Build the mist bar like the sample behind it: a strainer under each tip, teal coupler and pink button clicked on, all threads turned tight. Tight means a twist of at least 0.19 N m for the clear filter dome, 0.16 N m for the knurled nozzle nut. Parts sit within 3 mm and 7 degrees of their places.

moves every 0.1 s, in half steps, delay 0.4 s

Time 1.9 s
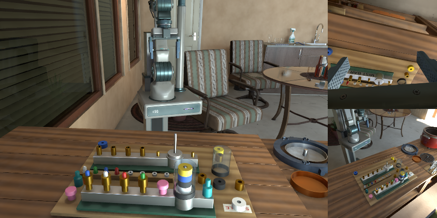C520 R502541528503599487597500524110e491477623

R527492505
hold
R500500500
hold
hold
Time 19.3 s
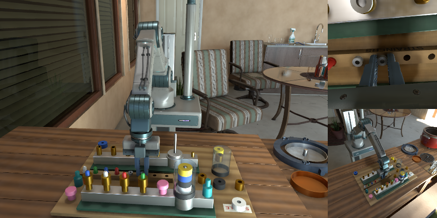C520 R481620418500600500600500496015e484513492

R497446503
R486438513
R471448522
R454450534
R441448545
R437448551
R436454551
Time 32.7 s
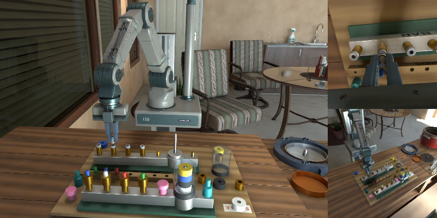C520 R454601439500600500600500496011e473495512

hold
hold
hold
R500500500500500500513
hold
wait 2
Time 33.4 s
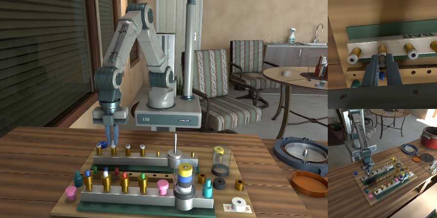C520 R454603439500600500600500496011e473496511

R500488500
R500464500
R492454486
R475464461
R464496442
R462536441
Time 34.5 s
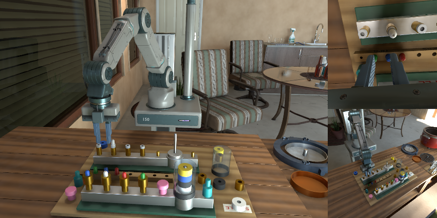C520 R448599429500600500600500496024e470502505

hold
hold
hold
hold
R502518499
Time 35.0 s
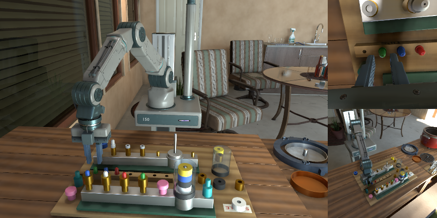C520 R442611420500600500600500496024e466514496

R500534500
R500538500
R500528500
R501516502
hold
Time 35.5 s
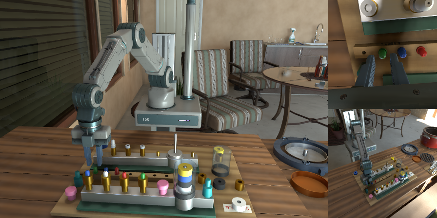C520 R442614420500600500600500496024e466514496

hold
R499500498500500500485
R499500498
hold
hold
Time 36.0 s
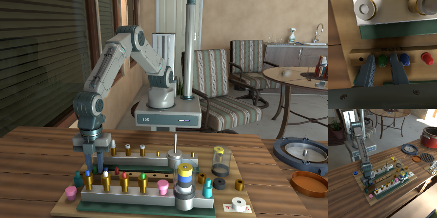C520 R442619421500600500600500496024e465517494

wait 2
R501488502
R503474503
R519456509
R539446517
R562444529
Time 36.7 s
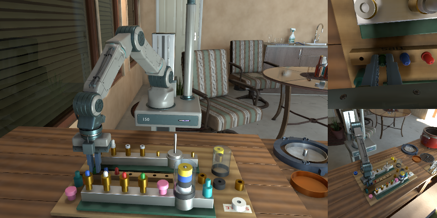C520 R442619420500600500600500496011e465517494

R581452538
R590458542
R593460545
R591470544
R585482542
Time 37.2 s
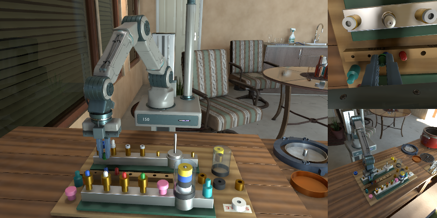C520 R452606425500600500600500496011e470508500

R565496532
R540506519
R518508510
R505504502
hold
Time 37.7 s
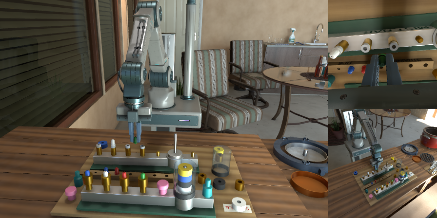C520 R476599437500600500600500496011e483494511

hold
R500508500
R500514500
R500516500
R500514500
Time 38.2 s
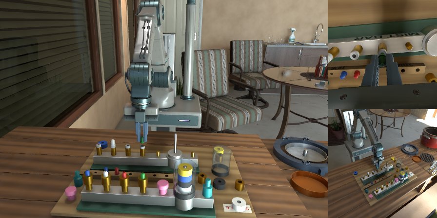C520 R480600438500600500600500496011e485493512

R500510500
hold
hold
hold
R500500500500500500513
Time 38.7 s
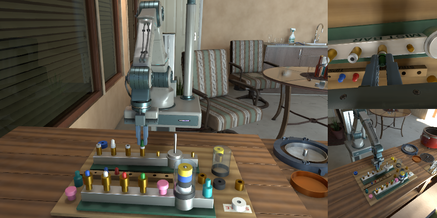C520 R480603438500600500600500496011e485494511

hold
hold
hold
R498486501
R498462501
R487452486
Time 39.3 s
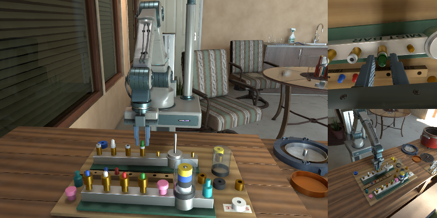C520 R480603438500600500600500496024e485494511

R463462462
R445494446
R442532445
R448558449
R450566453
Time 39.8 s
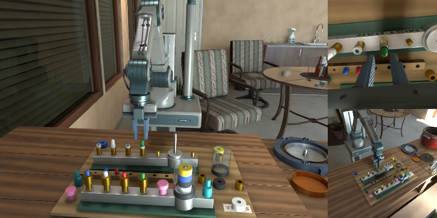C520 R478596436500600500600500497024e485493513

R458556460
R471540469
R483522482
R493510494
hold
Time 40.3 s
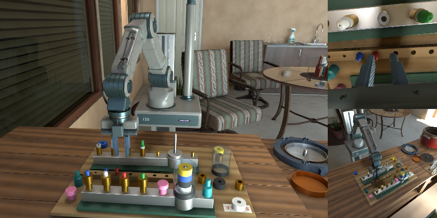C520 R462608421500600501600500496024e476508498

hold
hold
R502518499
R502534499
R500538500
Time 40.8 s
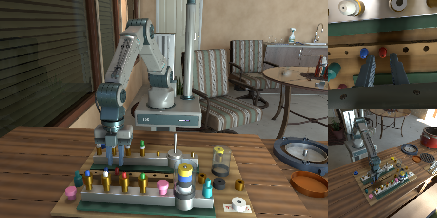C520 R460611419500600500600500496024e475511495

R500528500
R500516500
hold
hold
R500498500500500500485
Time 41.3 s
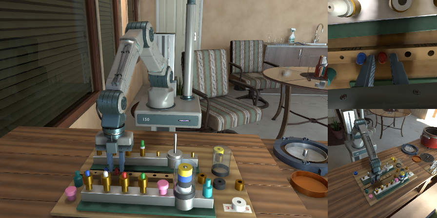C520 R460618419500600500600500496024e474514493

hold
hold
hold
hold
hold
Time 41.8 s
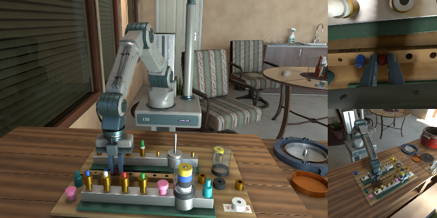C520 R460619419500600500600500496011e474514493

R498488501
R500474504
R505460515
R512452530
R516440545
R520436557
R521444561
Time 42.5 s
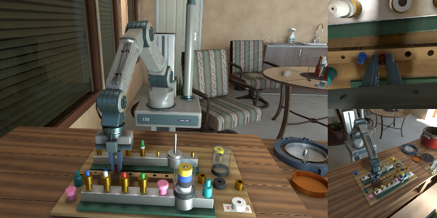C520 R460615420500600500600500496011e474513494

R520460559
R515482546
R510500531
R504506514
R502504504
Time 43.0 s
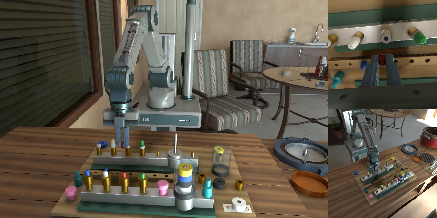C520 R465600433500600500600500496011e478498507

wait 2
R500508500
R500514500
R500518500
R500516500
hold
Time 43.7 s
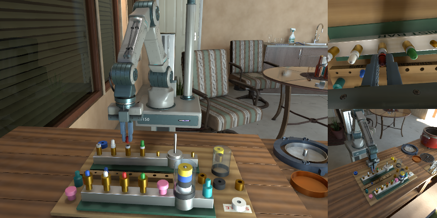C520 R467600439500600500600500496011e480494512

R500502500
hold
hold
R500500500500500500513
hold
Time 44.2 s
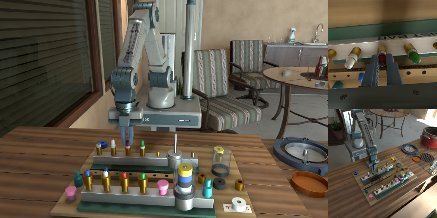C520 R467603439500600500600500496011e479495511

hold
hold
R500486500
R500462500
R487454486
R466464460
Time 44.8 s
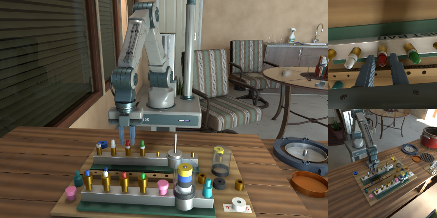C520 R467603439500600500600500496024e479495511

R454496444
R454536442
R457560449
R459566453
R467554462
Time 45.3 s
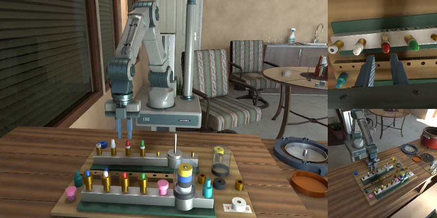C520 R464595435500600500600500496024e479495511

R479538474
R490520487
R496506495
R497500499
hold
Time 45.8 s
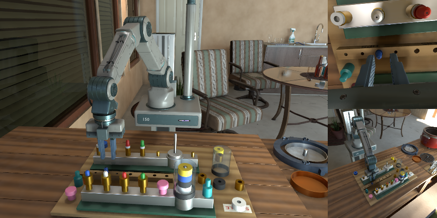C520 R453609421500600501600500496024e472510497

hold
R501518502
R501534502
R500538500
R500530500
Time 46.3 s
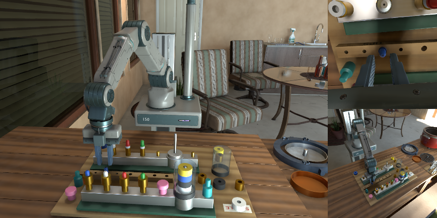C520 R451611420500600500600500496024e471512496

R500516500
hold
hold
R500500500500500500485
hold
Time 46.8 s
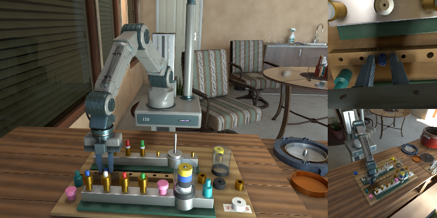C520 R451619420500600500600500496024e470515494

hold
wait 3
R500488500
R499474503
R491460515
R484450532e490460535
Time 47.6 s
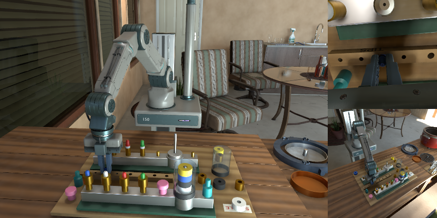C520 R451619420500600500600500496011e470515493

R476442548
R471438557
R468444561
R470456560
R477482546
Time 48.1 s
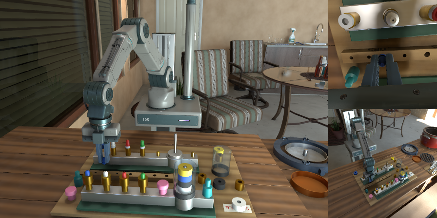C520 R449610424500600500600500496011e469510498

R485502529
R493508514
hold
R500500500
hold
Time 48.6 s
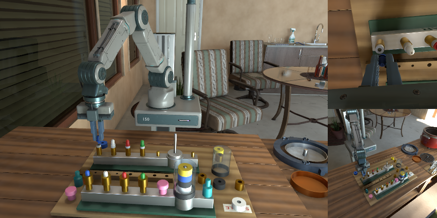C520 R442599439500600500600500496011e468498511

R500502500
R500508500
R500514500
R500516500
R500514500
